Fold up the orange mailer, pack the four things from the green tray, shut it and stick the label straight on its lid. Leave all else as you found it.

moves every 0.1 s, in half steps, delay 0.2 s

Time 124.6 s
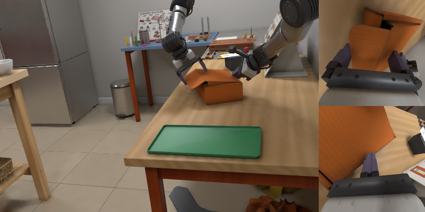C521 R567598575453557567534441573000e595524478 L527596585547588504588452508094e522523657

L544490504500500518500
L550500504498500520500e536508520
L552508506498500522500
R492510498 L550516506498500526500
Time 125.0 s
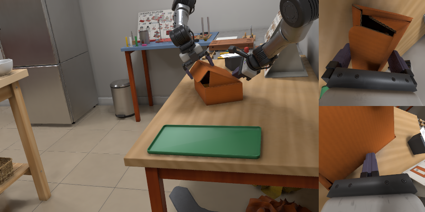C521 R567598575453557567534441573000e595524478 L534592586541591504591459508094e525522661

L530516504496500532500
L516522502496500534500
L508522500496500530500
L500514500498500520500
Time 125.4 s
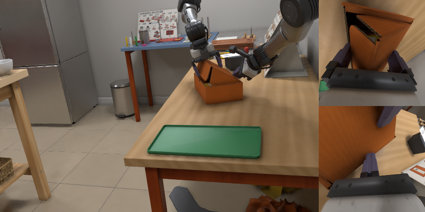C521 R567597576453557568534441573000e595524478 L542593587523597502597477509094e532524664

L486500500
L474488498
L464486496
L466492498
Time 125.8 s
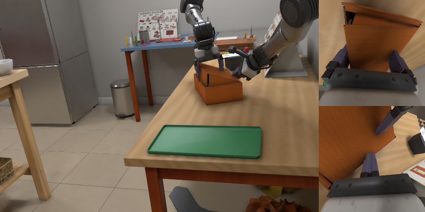C521 R567598575453557567534441573000e595524478 L542595587510599501599490509094e534525665

L476510498500500504500
L482528498500500508500
L490534498498500512500
L494532500498500514500
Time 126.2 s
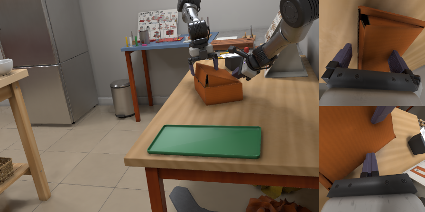C521 R566598575453557567534441573000e595524478 L536593586508600501599491509094e531524664

L498520500500500510500
hold
hold
R488476492498500498522 L504474508500500502460
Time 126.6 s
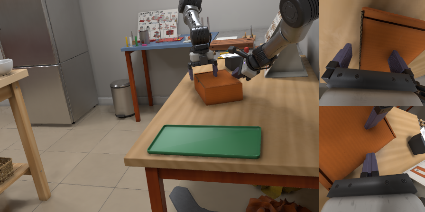C521 R566598575453557567534441573000e595524478 L534599586501600500600499509094e532525663

R476448484496500498500 L510448516498500502460e508490532
R468452480490496492500 L520452526498502494460
R468476478484492484500e460500470 L526474534500504486500
R466490476480492480500e432510472 L526484538500506482460
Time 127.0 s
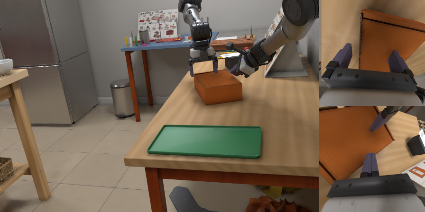C521 R564592574453558567534442574000e596522475 L535593587501600500600499509093e533524666

R466494474478494480500e424510474 L528488538498504482460
R454492462470490474500e418510476 L540486548498506476464
R432490446462486464500e410508478 L552484566498508470500
R420486438458486460500e412506484 L554484576498508470500
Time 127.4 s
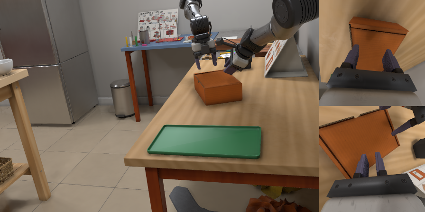C521 R557589569458572555523450583022e585523469 L541589595512599499599488506057e535520674

R424486440460488462500 L552486572500506472500
R448488456470490472500 L540490552500504478500
R472494478 L518496524
hold
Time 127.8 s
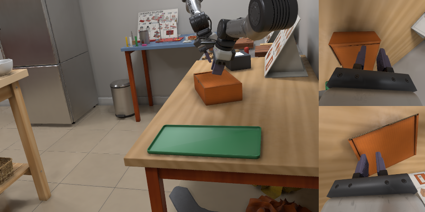C521 R542586557476593528504472596022e567524465 L552586610532595496595468501030e539512688

R500502498 L502500498500500498500
hold
hold
hold
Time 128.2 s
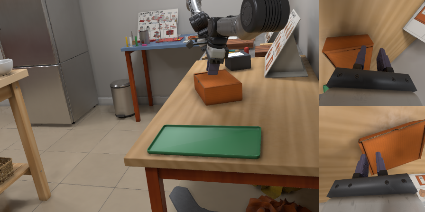C521 R539585554481596522500478598022e563524465 L555585613537593496593463500030e540510690

B500500501
B500499510
B500499527
B500499544
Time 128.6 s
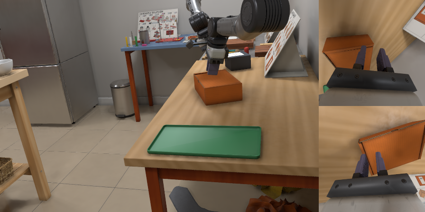C521 R539585554481596522500478597022e563524465 L554585613537593496593463500030e540510690

B499498557
B499498563
B499498562
B499498554
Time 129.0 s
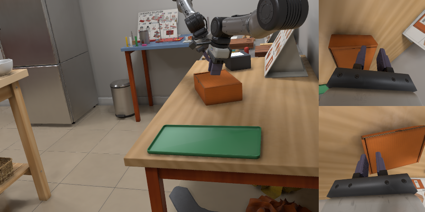C521 R541585551478596519486478597022e575524467 L548585612537593501592463513030e526510687

B500498540
B500499521
hold
hold
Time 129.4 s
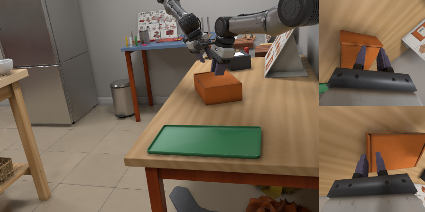C521 R544585549475596516473478594022e592524471 L542585610537593507589463526030e507510681

hold
hold
hold
R500500500 L500500506501500498500
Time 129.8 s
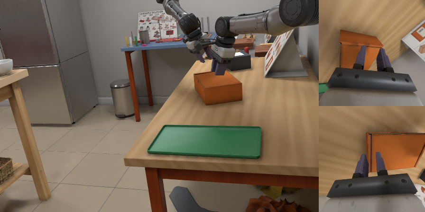C521 R544585549475596516472478594022e592524471 L542585610537593507589463526030e506510680

R506500500497498497500 L511498534503502490500
R511502499496498493500 L519496570504506480500
R516502503495498490500 L525496599506508471500
R517502499493496488500 L527496608508508467500
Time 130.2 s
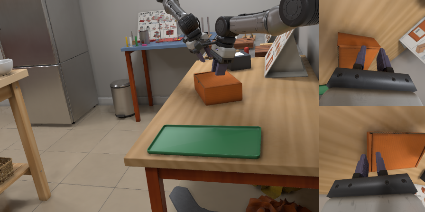C521 R544585549477596514471480594022e592524471 L544585615541591507587458525030e506509682

R520502497493496488500 L528494610508508467500
R518502497493496488500 L530492613508508467500
R519502499493496488500 L530492613508508467500e518452545
R518502497491496487500 L530494613508508467500
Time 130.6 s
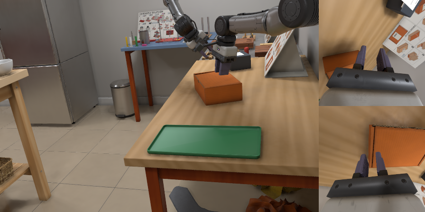C521 R548586548485598509468486594022e592525473 L549584638562578509576437517030e507497694

R520502497491498487500 L530494611508510467500
R517502499493498488500 L527492608508510467500
R515502498495496490500 L525492599507508469500
R513502498494496492500 L522494583507506475500
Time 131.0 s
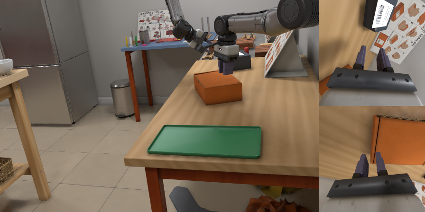C521 R552586548494600503465495593022e592526475 L556582662580560508559420508030e511487703

R509502498 L513498548504502485500
R502500501499500498500 L503498518
L500500500
hold
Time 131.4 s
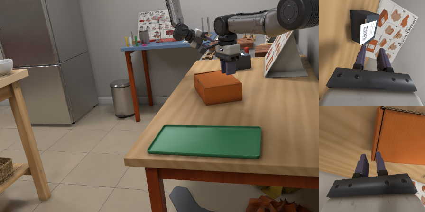C521 R554586548499600500463499593022e593527477 L559581676588546506546411503030e512484705

R500500500
hold
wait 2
L506520502501500488500
L512542501503500476500
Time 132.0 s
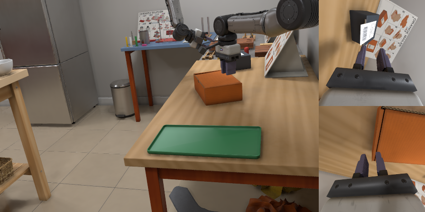C521 R554586548499600500463500593022e592527477 L559581676588546507546411503030e512484705

L517556499501500467500
L519558499502500465500
L525554501503500470500
L533546501501498475500
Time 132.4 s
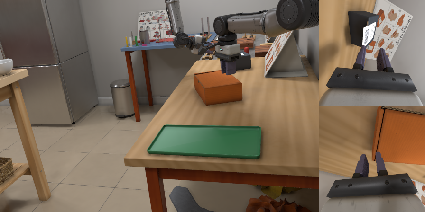C521 R554586548499600500463500593022e592527477 L562588677594532507532405502030e513495698

L543528504500498485500
L549514504
L544506507
L532502505
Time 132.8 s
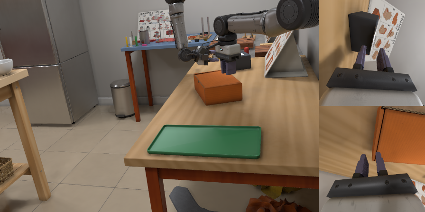C521 R554586548499600500463500593022e592527477 L568598677599514508514401502030e517510686

L515500500
hold
hold
hold
